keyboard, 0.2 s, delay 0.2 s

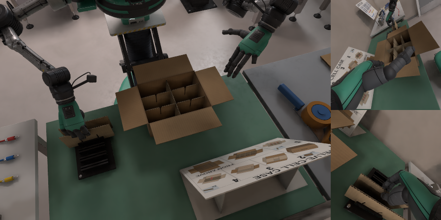R -302 716 346, 0 100 -4, 32 -4 -95, 0, tips 15 40 125, 24 55 125, 6 54 126, -10 40 65, -21 39 59. L 269 594 570, -1 100 1, 74 0 68, 66, tips 115 -41 51, 23 -120 117, 4 -123 122, -14 -121 116, -17 -40 55. Base. Camera 812, -1 85 52, 100 1 0

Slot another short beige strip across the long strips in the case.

R> r30 s1 index 0 -1 0 middle -1 -1 0 ring 0 0 -1 little 0 0 -2
